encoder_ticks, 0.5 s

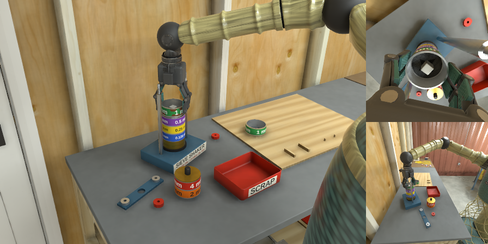R joints 112 18 61 75 -64 -76 -89, 881 -24 200, 0 0 -100, -67 -74 0, 76. Torso joints 638. Camera -89 432 718, 78 -40 -48, -46 -89 0
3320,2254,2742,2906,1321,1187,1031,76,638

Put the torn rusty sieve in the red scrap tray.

3355,2281,2749,2953,1329,1171,1047,71,638
